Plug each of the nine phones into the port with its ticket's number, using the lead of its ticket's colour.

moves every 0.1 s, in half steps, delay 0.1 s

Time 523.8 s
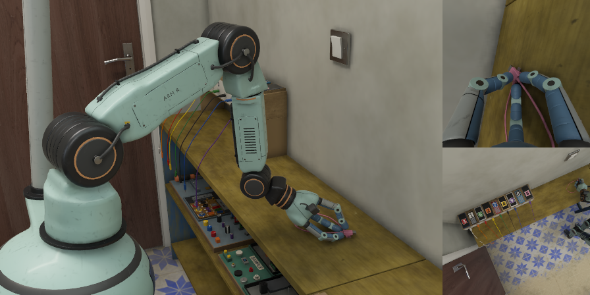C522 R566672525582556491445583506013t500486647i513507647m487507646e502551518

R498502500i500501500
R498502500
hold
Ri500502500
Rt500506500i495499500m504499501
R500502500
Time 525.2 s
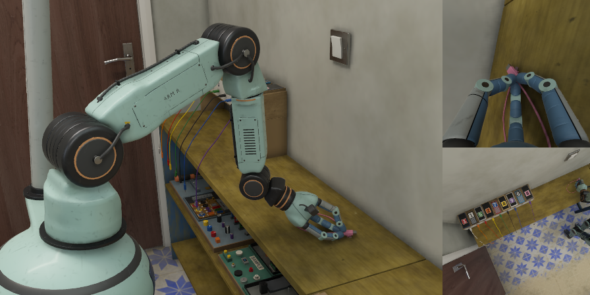C522 R566673525582556491445583506001t500493647i508503647m492503647e502552518

Ri490496495m510496495
Rt500508496i489495494m511495494
R500500500t500509496i488495493m512495493
R500496500t500509495i487494492m513495492
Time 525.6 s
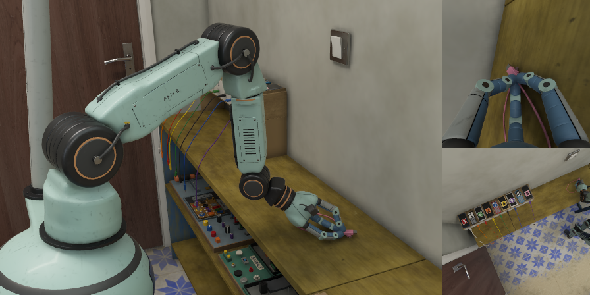C522 R566672525583556491445583506000t500493646i508503646m492502647e502552518

R500490500t500505498i491497496m509497496
R500484500
R500476500i492497496m508498496
R500470500t500505498i490496495m510496495
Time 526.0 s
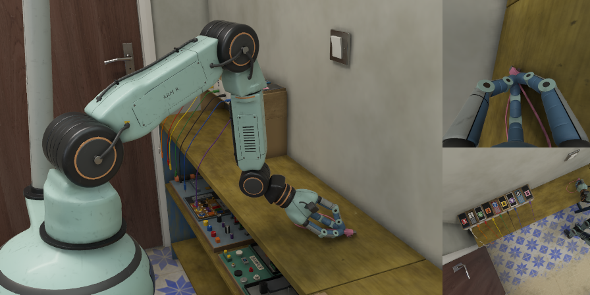C522 R566670525582556491445583506000t500495646i508503647m492502647e501548517

R500460500t500506497i489495494m511496494
R500460500t500507496i488495493m512495493
R500472500t500508495i487494492m513494492
Rt500509495i486493491m514493491
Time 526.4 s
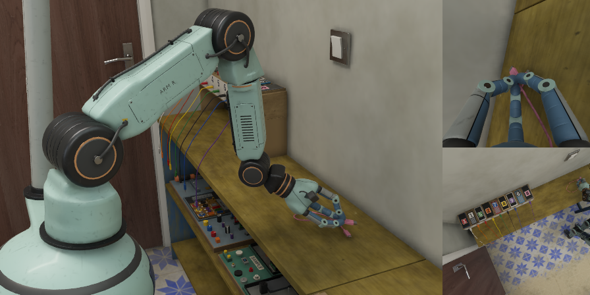C522 R566662525582556491444583506000t500495646i508503647m493503647e499542515

Ri485493491m515493491
Rt500507497i488495494m512495494
Rt500504498i491497496m508497496
R500494502
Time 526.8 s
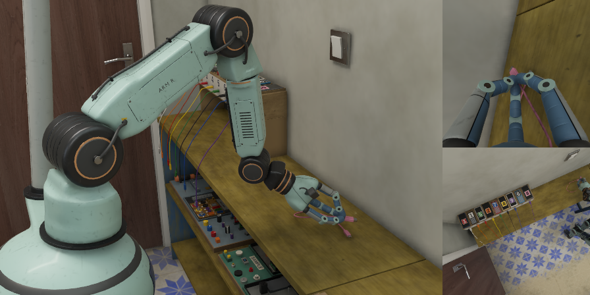C522 R566662525582556491444583506000t500496646i508503647m493502647e499542515

R500488502t500505497i490496494m510496494
R498478502t500506497i488495494m511495494
R498468504t500507496i487494493m512495493
R497456508500498500500t500508496i486494492m513494492
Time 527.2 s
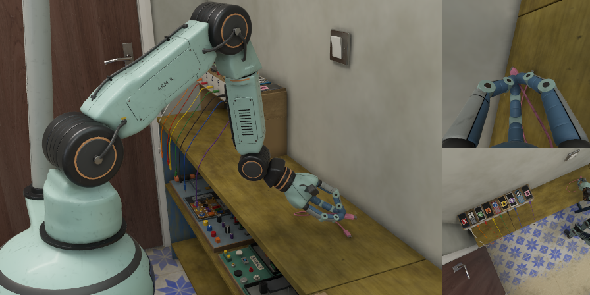C522 R566658525582556491445583506000t500496646i508503647m493502647e497538515

R495444512500496498500t500509495i485493491m514494491
R495434514500496498500m515493491
R493424516500494498500t500510494i484492490m516493490
R493418520500492496500t500505497i490496494m510496494
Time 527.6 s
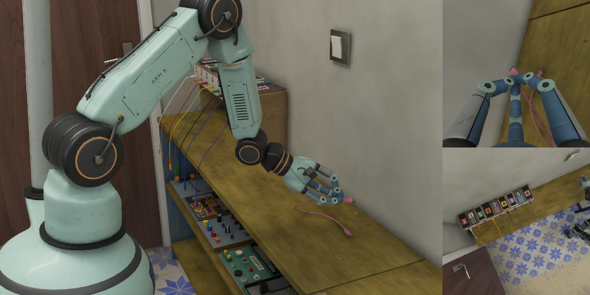C522 R565645528583555493445584505000t500496646i508503647m493502647e490527511

R491416523500490494500t500504498i491497496m508497496
R492416525500488494500
R492414525500486494500i490496495m509497495
R492416525502486494500t500506497i489495494m511496494
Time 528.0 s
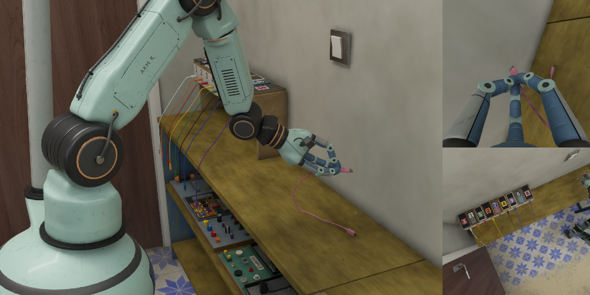C522 R563627533586552500448586500000t500496646i508503647m493502647e481515505

R490414527502486494500i488495493m512495493
R490414527500486494500t500507496i487494492m513495492
R492414527500486494500t500508495i486493491m514494491
R492416525500486494500i485493491
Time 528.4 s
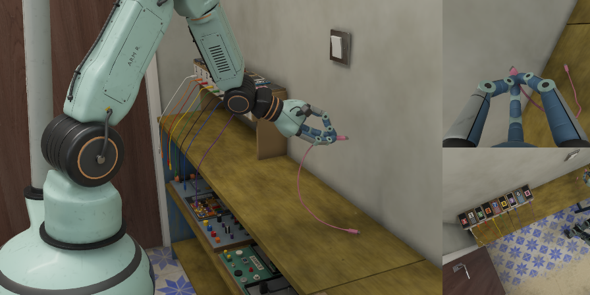C522 R561608539587548509452588495000t500496646i508503647m493502647e470505497

R492416527500486494500t500504498i491496495m509497496
R492414527500484494500
R492414527502486494500
R492416525502486494500
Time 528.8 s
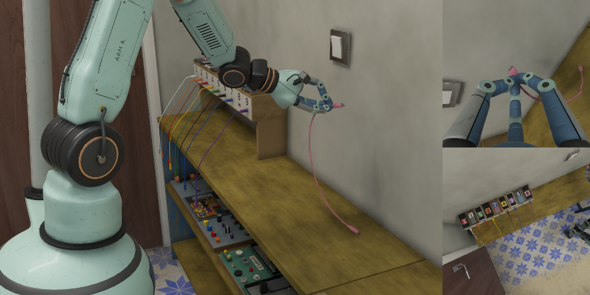C522 R559590545588544519457590490000t500496646i508503647m493502647e461498489

R492420525500486494500
R493428520500488494500
R493438518502490494500
R495452514500492496500
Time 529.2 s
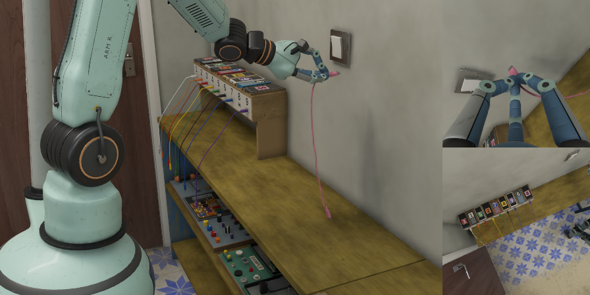C522 R558573551588540527462592486000t500496646i508503647m493502647e454495482

R497462512500492498500
R499472510500494498500
R498482506
hold
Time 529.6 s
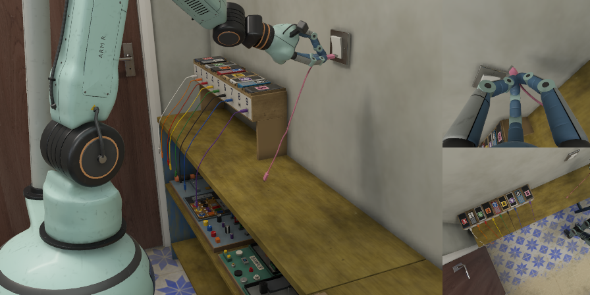C522 R557566553587539531464592484000t500496646i508503647m493502647e452494480

hold
R500500500
hold
hold
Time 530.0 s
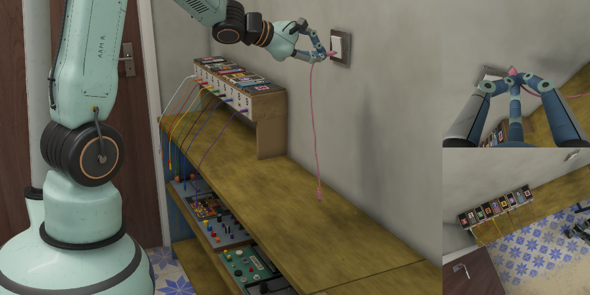C522 R557565553587539531464592484000t500496646i508503647m493502647e451494480

hold
hold
hold
hold
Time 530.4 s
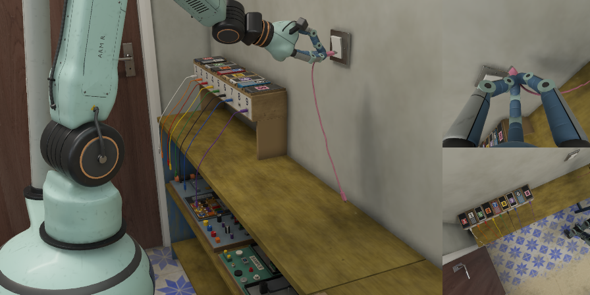C522 R557565553587539531464592484000t500496646i508503647m493502647e451494480

hold
hold
B500502500
B499504500
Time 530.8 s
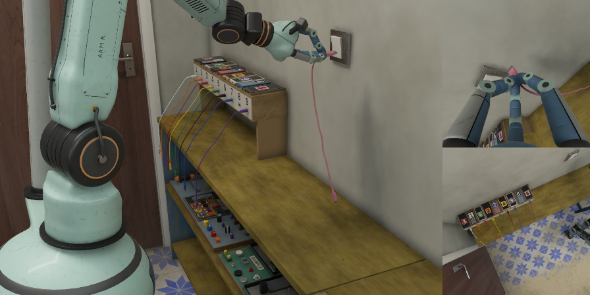C522 R557565553587539531464592485000t500496646i508503647m493502647e451494480

B497507500
B496511500
B496514500
B495517500
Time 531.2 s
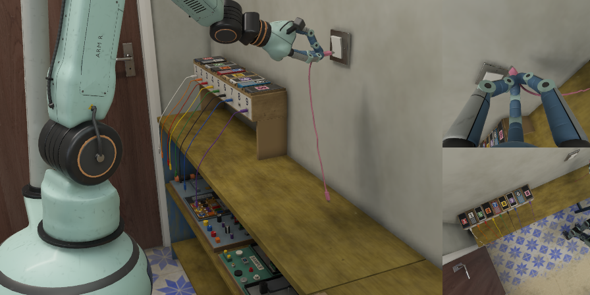C522 R554565556587539531464592485000t500496646i508503647m493502647e448494483

R500500502 B494519500
B493522500
B492524499
B491527499
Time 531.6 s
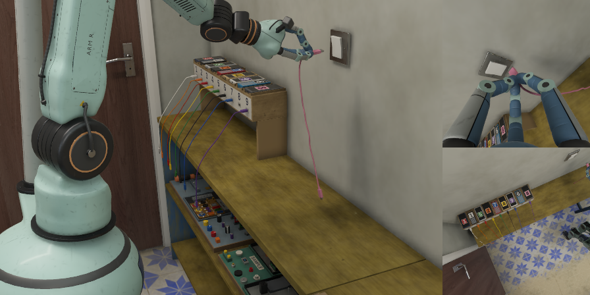C522 R548565563587539531464592485000t500496646i508503647m493502647e442494491

B491529500
B490531500
B490533500
B489535500
